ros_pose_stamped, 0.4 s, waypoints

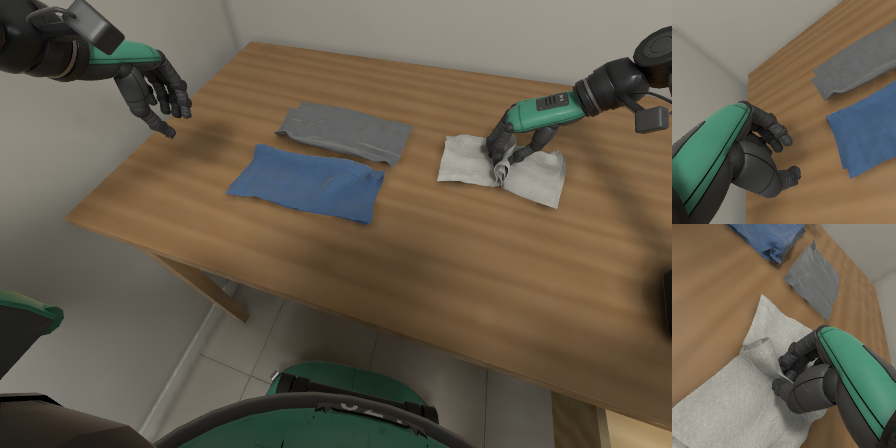R 583 -219 875, 0 1 -100, 12 99 1, 0, tips 16 41 122, 22 56 125, 4 56 124, -13 53 122, -28 54 109. L 436 332 1010, 8 -1 -100, -100 0 -8, 26, tips 15 -26 124, 21 -68 125, 4 -67 125, -13 -68 122, -28 -70 109. Base. Head 11 49. Camera 138 16 1260, 53 13 -84, 20 -98 -3
right_pose: {position: {x: 0.5829, y: -0.2185, z: 0.8754}, orientation: {x: 0.058, y: 0.998, z: 0.007, w: 0.001}}
right_gripper: {position: 0.0000}
right_thumb: {thumb_x: 0.0161, thumb_y: 0.0411, thumb_z: 0.1224}
right_index: {index_x: 0.0217, index_y: 0.0564, index_z: 0.1250}
right_middle: {middle_x: 0.0043, middle_y: 0.0558, middle_z: 0.1245}
right_ring: {ring_x: -0.0128, ring_y: 0.0527, ring_z: 0.1219}
right_little: {little_x: -0.0278, little_y: 0.0538, little_z: 0.1092}
left_pose: {position: {x: 0.4359, y: 0.3317, z: 1.0104}, orientation: {x: -0.705, y: 0.708, z: -0.030, w: 0.026}}
left_gripper: {position: 0.0263}
left_thumb: {thumb_x: 0.0153, thumb_y: -0.0262, thumb_z: 0.1244}
left_index: {index_x: 0.0211, index_y: -0.0677, index_z: 0.1253}
left_middle: {middle_x: 0.0043, middle_y: -0.0673, middle_z: 0.1250}
left_ring: {ring_x: -0.0128, ring_y: -0.0678, ring_z: 0.1215}
left_little: {little_x: -0.0277, little_y: -0.0698, little_z: 0.1090}
base: {forward: 0.0000, left: 0.0000, turn_left: 0.000}
head: {pan: 0.200, tilt: 0.850}

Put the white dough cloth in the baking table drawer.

right_pose: {position: {x: 0.5823, y: -0.2187, z: 0.8929}, orientation: {x: 0.054, y: 0.999, z: 0.002, w: 0.002}}
right_thumb: {thumb_x: 0.0181, thumb_y: 0.0611, thumb_z: 0.1143}
right_index: {index_x: 0.0198, index_y: 0.0434, index_z: 0.1200}
right_middle: {middle_x: 0.0040, middle_y: 0.0487, middle_z: 0.1218}
right_ring: {ring_x: -0.0128, ring_y: 0.0506, ring_z: 0.1220}
right_little: {little_x: -0.0278, little_y: 0.0527, little_z: 0.1092}
left_pose: {position: {x: 0.4362, y: 0.3318, z: 1.0102}, orientation: {x: -0.705, y: 0.708, z: -0.029, w: 0.026}}
left_gripper: {position: 0.0261}
left_thumb: {thumb_x: 0.0154, thumb_y: -0.0256, thumb_z: 0.1247}
left_index: {index_x: 0.0209, index_y: -0.0684, index_z: 0.1253}
left_middle: {middle_x: 0.0043, middle_y: -0.0673, middle_z: 0.1251}
left_ring: {ring_x: -0.0127, ring_y: -0.0676, ring_z: 0.1221}
left_little: {little_x: -0.0275, little_y: -0.0696, little_z: 0.1089}
